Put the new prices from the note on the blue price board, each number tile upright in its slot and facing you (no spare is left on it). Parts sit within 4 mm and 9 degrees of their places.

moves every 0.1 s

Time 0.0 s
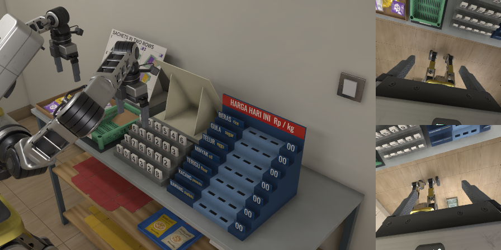C532 R454667532500600500570500429110e436621463 L388664607500600500570500428110e328640632

hold
R500497500 L500497500
R500491500e500491500 L500491500e500491500
R500482500e500482500 L500482500e500482500
R500476500e500477500 L500476500e500477500
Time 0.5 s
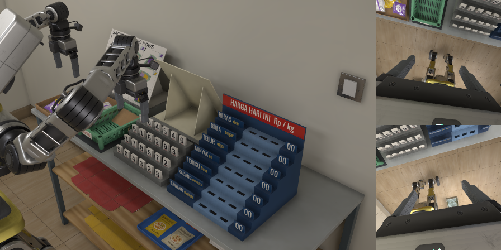C532 R454661532500600500570500429110e436617463 L388658607500600500570500428110e328636632

R500474500e499477501 L500473500e501476499
R500476500e499478500 L500476500e501477499
R500479500e500479500 L500479500e500479500
R500482500e501480500 L500482500e499480501
R500487500e502482499 L500487500e499483502
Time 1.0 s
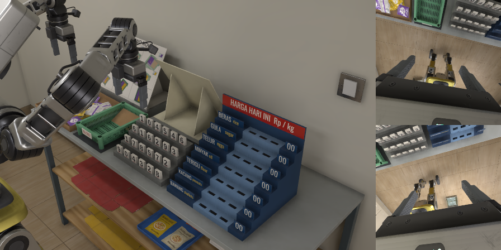C532 R454649532500600500570500429110e436605463 L388646607500600500570500428110e328624632

hold
hold
hold
hold
hold
hold
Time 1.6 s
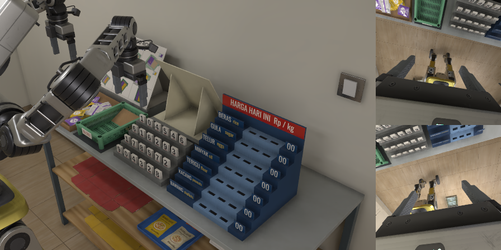C532 R454649532500600500570500429110e436603463 L388646607500600500570500428110e328622633

R500499500501501500500
R500499500501503501500
R499499500502505502500
R498499500504508503500e497501494
R498498500506511504500
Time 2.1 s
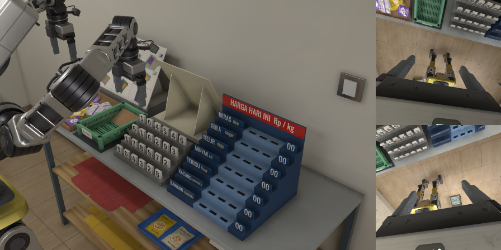C532 R454648532498600504564505424110e436603461 L388646607500600500570500428110e328622633

R498496500507513505500e496502489
R498495501508515507500e496502487
R497495501509518509500e496503485
R497493502510521510500e496505484
R497491502511523512500e495507482
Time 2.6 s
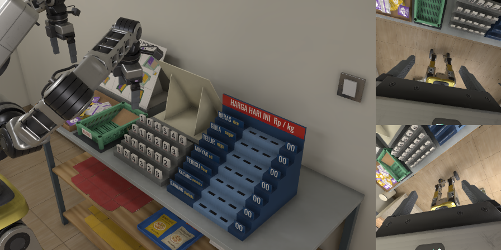C532 R452646533489597522536525410110e433605454 L388646607500600500570500428110e328622633

R498489503512524515500e495509481
R498488504513525517500e495510480
R498485505514527520500e495512480
R499482505514528523500e495514480
R500479505514528527500e496516480
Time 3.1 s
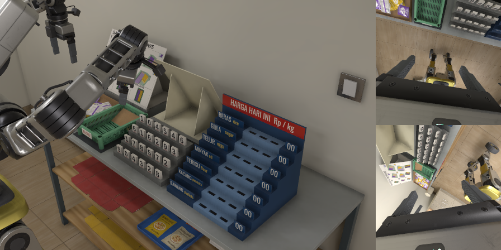C532 R452638535477581554479551416110e430611444 L388646607500600500570500428110e328622633

R502476505514528531500e496518480
R504473505515528535500e497520481
R506470504515526538500e498522482
R508468503515524542500
R511467502514521546500
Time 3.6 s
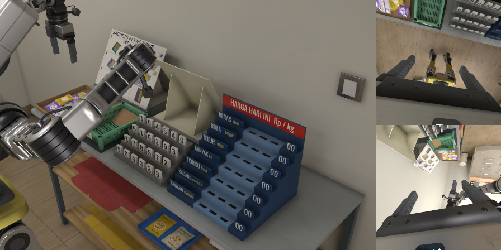C532 R454623537472541587416533458110e428622434 L388646607500600500570500428110e328622633

R514466500514518550500
R517466498514514553500e504528490
R520468497514510555500e506530493
R523470497513506558500e508528497
R525473497512501560500e509527500
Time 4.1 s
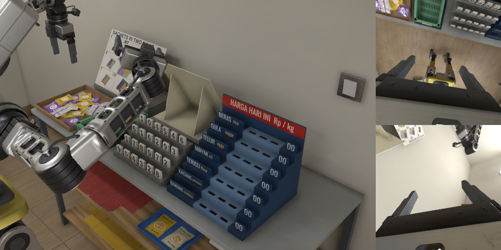C532 R464606536481488597416450477110e431636430 L388646607500600500570500428110e328622633

R526477498512496561500e511524504
R527483501512492562500e512524506
R527487505511488562500e514521509
R526492510509484561500e515517512
R524497516508481561500e516514514
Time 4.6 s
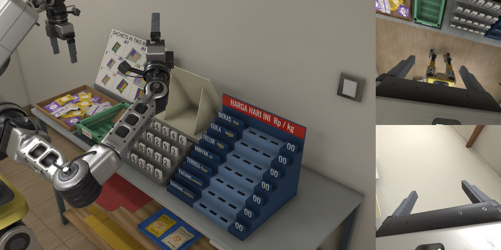C532 R478597537501453588512413453110e437648433 L388646607500600500570500428110e328622632

R520502522507479561500e516512517
R515505527506477559500e516510518
R510508531504476558500e515504520 Le500499500
R505512536502476557500e514499520 Le500501500
R498514541500475559500e513496522
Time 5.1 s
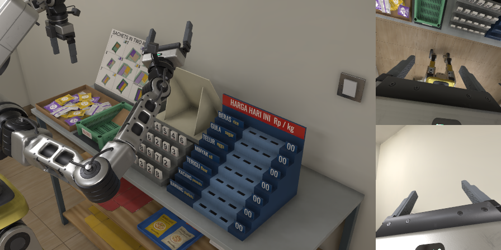C532 R486600551519452586594482469110e446652443 L388646607500600500570500428110e328622633

R492518544497476557500e513492522 Le499500500
R487521541495479552500e511489521
R483522539493482550500e509485520
R481526539489486548500e508482520
R481529536485491544500e507480521
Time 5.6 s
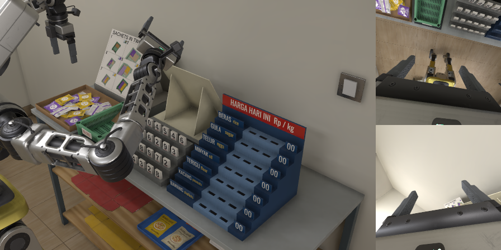C532 R480612573521480596570571500110e452645454 L388646607500600500570500428110e328622632

R482533532482495541500e505477521
R483535526481499538500e503475520
R484535519480504534500e500472519
R487533512479508531500e498472518
R490530505480511527500e496473516
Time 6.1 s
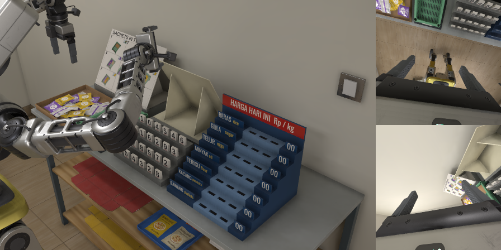C532 R472630586522526594507596472110e454632465 L388646607500600500570500428110e328622633

R492528498481513524500e494473513
R494525492482515521500e492473511
R497521488484517518500e491475509
R499517485485518515500e490476508
R500513483487518513500e489477507
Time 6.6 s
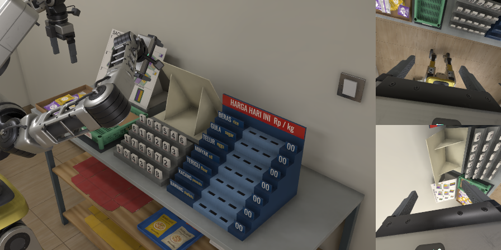C532 R469642582529562573461577450110e450618470 L388646607500600500570500428110e328622633

R501510481488518510500e489479505
R502508481490518508500e489482504
R503505482491517507500e490484503
R503503483493515506500e491486503
R502502484494513504500e491488502
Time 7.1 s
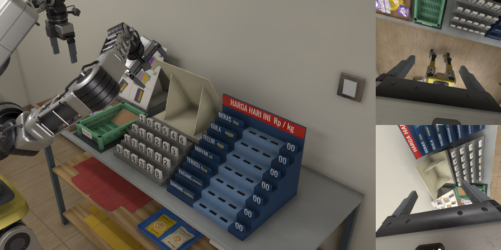C532 R470646572537578551434561456110e445609472 L388646607500600500570500428110e328622633

R502501486495511503500e492491501
R501500490496508502500e494493501
R501500493498506501500e496495501
R500500496499503501500e498497500
hold
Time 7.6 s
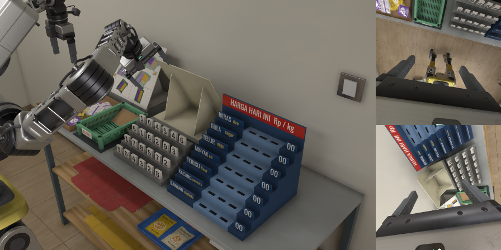C532 R470646567540582541426556463110e442605473 L388646607500600500570500428110e328622632

hold
hold
B504500500
B515500500
B529500500
B536500500
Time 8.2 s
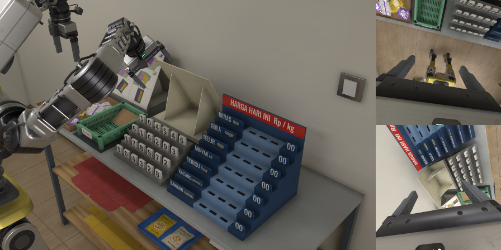C532 R474646570540582541426556462110e446605477 L391645610500600500570500428110e332622637

R503502502 B532500500
B518500500
hold
B499500500
B500500500
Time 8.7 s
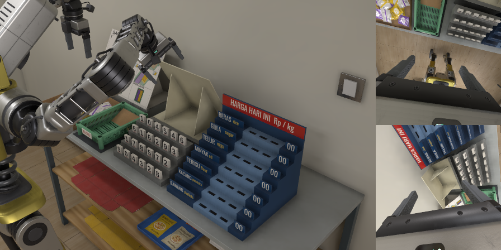C532 R481646577540582541426555462110e453605483 L398645617500600500570500428110e339622643

B503500500
B504500500
B505500500
B506500500
B507500500
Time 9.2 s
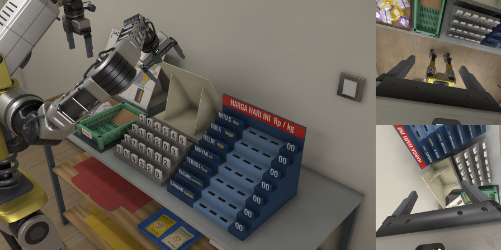C532 R482646578540582541426555462110e454605484 L400646618500600500570500428110e340622644

B508500500
B508500500
B508500500
B509500500
B510500500
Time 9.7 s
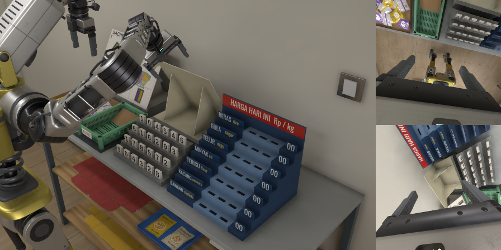C532 R485646582540582541426555462110e457605487 L403646622500600500570500428110e343622647

B510500500
B510500500
B511500500
B511500500
B511500500
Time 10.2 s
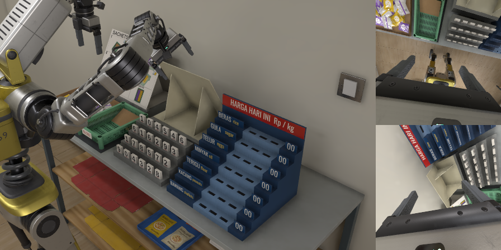C532 R490646586540582541426555462110e461605491 L407646626500600500570500428110e347622651

B511500500
B511500500
B510500500
B510500500
B510500500
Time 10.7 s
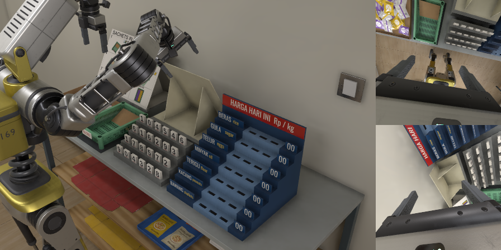C532 R494646590540582541426555462110e465605495 L411646630500600500570500428110e351622655

B510500500
B509500500
B509500499
B508500499
B508500500
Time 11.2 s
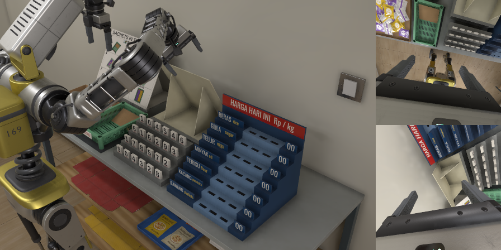C532 R497646593540582541426555462110e469605499 L415646633500600500570500428110e355622659

B507500501
B506500500
B505500500
B504500500
B503500500
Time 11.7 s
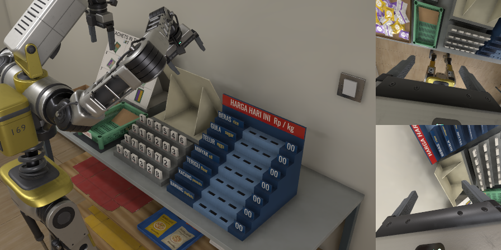C532 R499646595540582541426555462110e471605501 L417646635500600500570500428110e357622661

hold
B501500500
hold
hold
hold
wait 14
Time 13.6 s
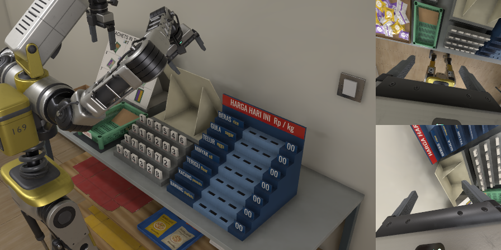C532 R500646595540582541426555462110e472605501 L417646636500600500570500428110e357622661

R501500506500501501500e503502507
R502500513500502502500e506504515
R503501520500503503500
R505501526501505504500
R506500535501508506500
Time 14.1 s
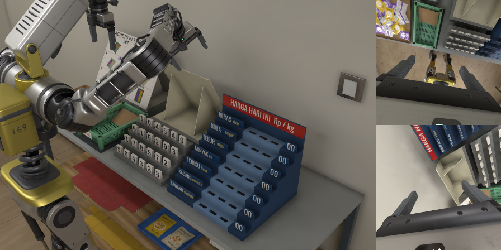C532 R502647603539584539422552466110e473606510 L417646635500600500570500428110e358622661

R507500542501511508500
R507501545501513509500
R507501545501514510500
R508500544501513509500
R508500543501512507500
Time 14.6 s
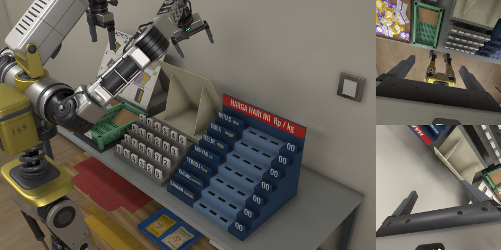C532 R506647626532589532408538487110e471608539 L417646635500600500570500428110e358622661

R506500535500509505500
R504500525500505503500
R504499515501503501500
R503499509501502500500
hold
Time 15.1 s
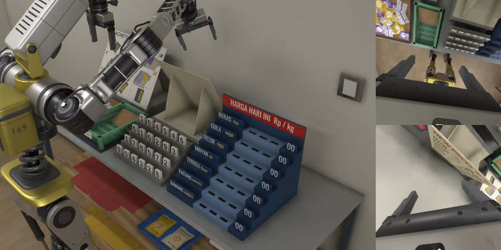C532 R509647638530591530405532497110e465615558 L417646635500600500570500428110e358622661

R500500502
hold
hold
R498500497500499500500
R496501494499498500500 L499500501e496495499
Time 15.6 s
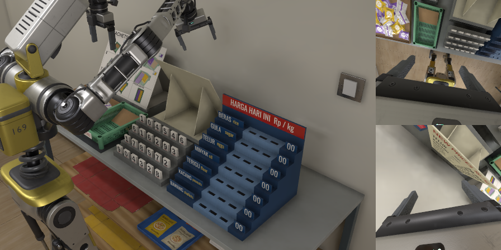C532 R509647638530591530406532496110e465615558 L417646636500600500570500428110e357622661

R493501491499497499500e504489485 L499500501500499500500e494493498
R490502489498495498500 L498500502e494494498
R487503486497493498500 L498500502e495496499
R485504483497492498500 L498500503500499500500e494495499
R484505480497490498500 L498500503e494494498
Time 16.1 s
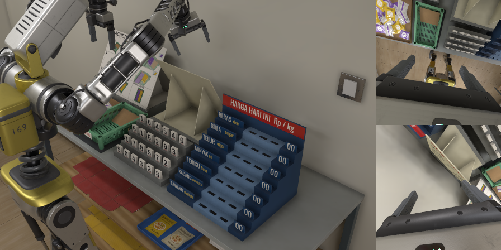C532 R502649631530591529408535483110e468609547 L416646637500600500571500429110e354619661

R483505480496489497460 L498500502500499500500e494494498
R483504481495488497460 L498500502500499500500e495495498
R483504481495487497460 L497500503500499500500e494495498
R483505481495487497460 L497500504500498500500e494495498
R483505481495486497467 L498499503e494496499
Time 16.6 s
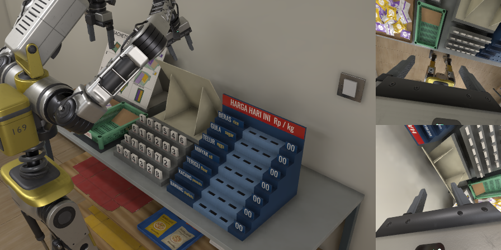C532 R492651621528592528417538459046e470605535 L415646638500600500573500431110e351616660

R483505481494486497500 L498500503500499500500e494495498
R483505481494485497500 L497500504500498500500e494495498
R483504481495485496500 L497500504e494496498
R483505481495484496500 L497500504500499500500e494496498
R483507482494484496500 L497500504500499500500
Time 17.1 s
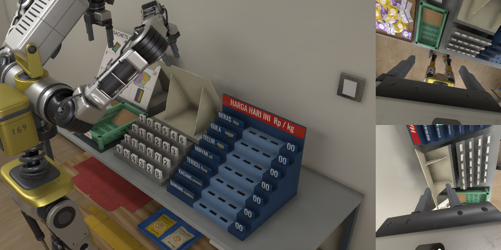C532 R483654611527592527435538434037e471604525 L414646640500600500574500433110e348614659

R483508484494484497500 L497500504500498500500
R482511486494483497500 L497500504500498500500
R482513488494482496500 L497500504500498500500e494497499
R482516490494483496500 L496500505500498500500e493494497
R482518493494483497500 L496500505500498500500e493495497
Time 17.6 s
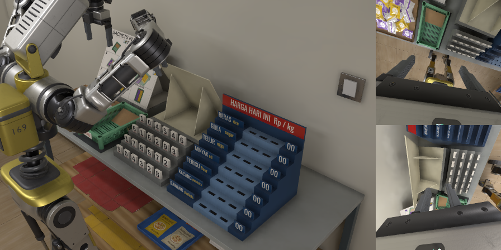C532 R473661605525594525462533414037e473605521 L412646643500600500577500436110e345612659

R483519495494482497500 L497500504500498500500
R484520497495482496500 L497500504500498500500
R484520499495483496500 L496500505
R485521501495483497500e500502511 L496500505500498500500
R486522502495482497500 L497500505500498500500
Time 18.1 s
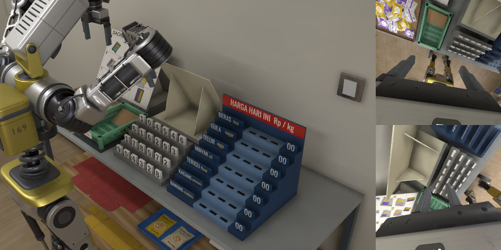C532 R464672605523595523495525403037e474607524 L410646645500600500579500439110e343612659

R487522503495483497500 L497500504500498500500
R487522504495483497500 L497500504500498500500
R487521505495483497500 L496500505500498500500
R488522505495484497500 L496500505500498500500
R488522506496484497500 L496500505
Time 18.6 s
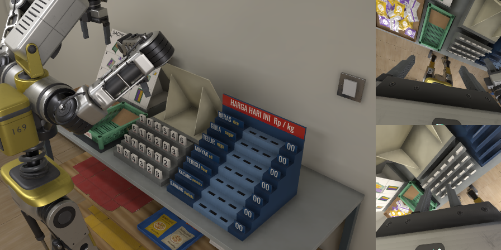C532 R458684608521595521526515405037e475610532 L409646648500600500581499441110e341613659

R489522506496484497500 L497500505501498500500
R489522506496485498500e498506517 L497500504
R490523506496486498500 L496500504500498500500
R490523507497487498500 L496500504
R490523506497487498500 L497500505500498500500
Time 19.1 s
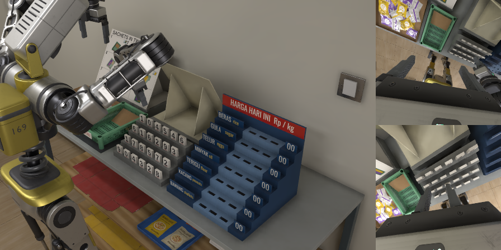C532 R452696611519596519551507414037e475614542 L407646650500600500583500444110e339614660

R490522506497487498500 L497500504500498500500
R491522506497488498500 L497500504500498500500
R492523507498490498500 L497500504
R493524507498491499500e495510516 L497500504500498500500
R493524506498491499500 L497500504
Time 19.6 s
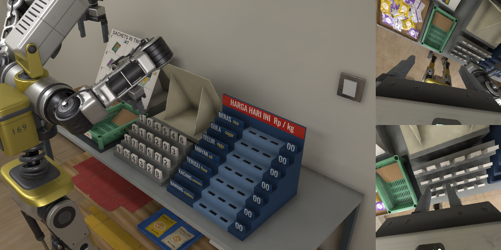C532 R448708615518597518568501426037e473621551 L405646653500600500585500447110e338615660

R494523506499494499500 L497500504500498500500
R495524506 L497500504
R498524505500499500500 L497500503500499500500
R500522505 L497500503500499500500
R501517503 L498500503500498500500
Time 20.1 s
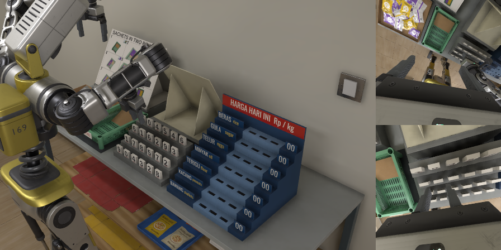C532 R446721618518597518571500429037e472628558 L404646655500600500586500449110e336615660

R502512502 L498500503
R502507502 L497500503500499500500
L497500503500499500500
R500501500 L498500503
L499500503500499501500
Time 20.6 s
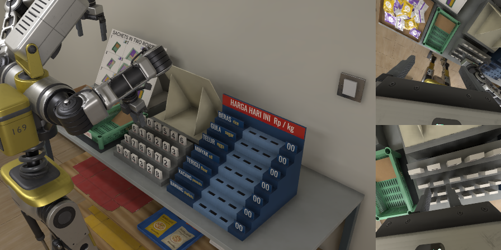C532 R447723618518597518571500429037e472631559 L403646656500600500587500451110e335616661

L499500502
L499500502500499500500
L498500502
hold
hold
hold
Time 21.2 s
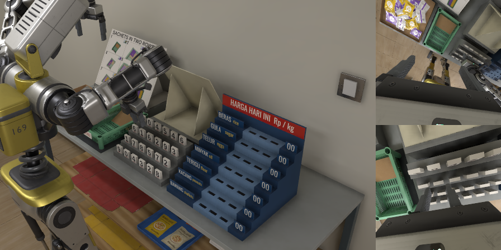C532 R447723618518597518571500429037e472631559 L402646657500600500588500452110e335616661

R501506501
R502512502e498505505
R502516503
R503517503
R503517502 L500501500500499500500
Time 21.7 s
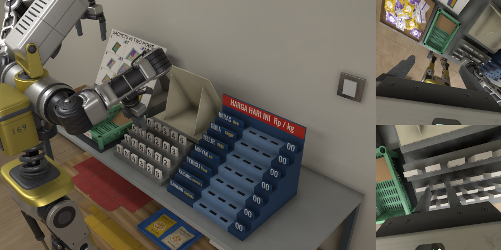C532 R448730619518597518571500429037e472634562 L402646657500600500587500452110e335616661

R503515503
R502513503
R502510502e502512501
R501506501e504512499
Re504509498
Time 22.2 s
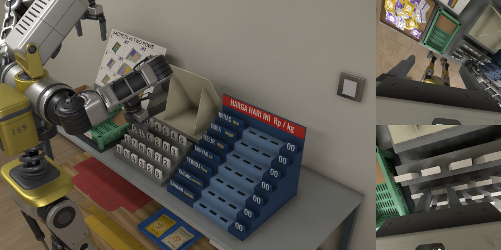C532 R449736620518597518571500429037e473640563 L402646657500600500588500452110e335616661

hold
R500501500
hold
R500501500500500500485
hold
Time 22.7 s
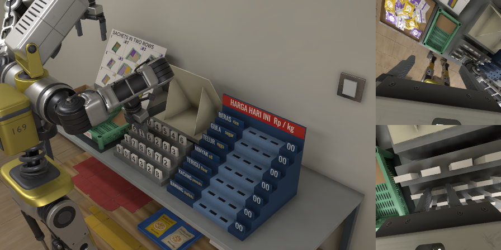C532 R449736621518597518571500429029e473641562 L402646657500600500588500452110e335616661

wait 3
R500500500500500500490
hold
hold
R500495500
R499488500
R498481498
R496476494
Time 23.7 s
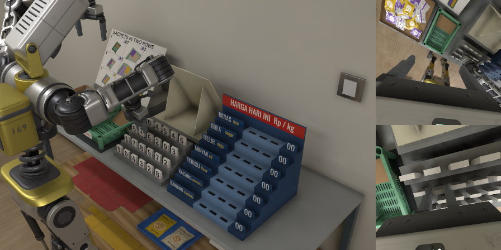C532 R449731620518597519571500429029e474639561 L402646657500600500588500452110e335616661

R497472490
R502470486
R513470484e509478476
R525472482e513480468
R538478482e516487463
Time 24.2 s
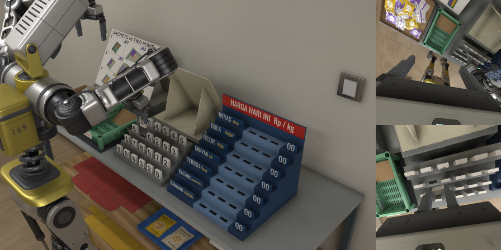C532 R453716613518596519571500429029e478628549 L402646657500600500588500452110e335616661

R547484482
R551488482 L500500500
R551488482
R551487482
R551487482
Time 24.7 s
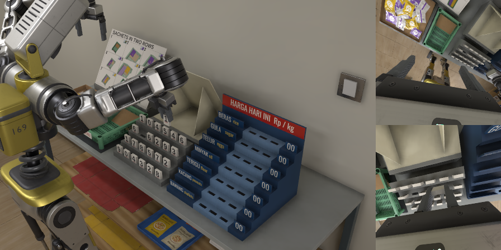C532 R479708602518597519571501429029e485628527 L402646657500600500588500452110e335616661

R552487482e508511466
R552487482
R551487482
R551487483
R551487483
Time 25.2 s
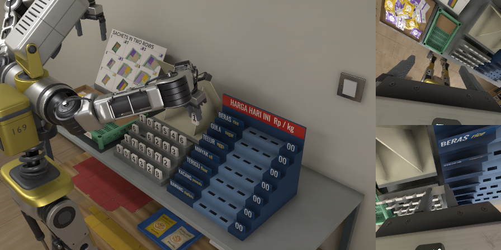C532 R506701591518597519571501429029e487633511 L402646657500600500588500452110e335616661

R551487482e500502489
R551487482e500501493
R551487482e501502498
R551487482
R551488483
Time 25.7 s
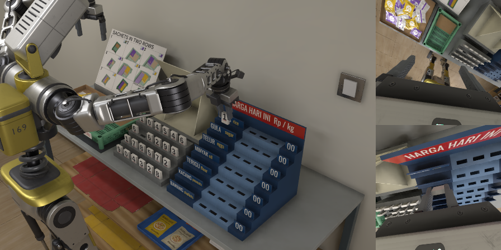C532 R533694580517597519571501429029e488634507 L402646657500600500588500452110e335616661

R548494489
R543500495
R534507500
R525510503
R514511504
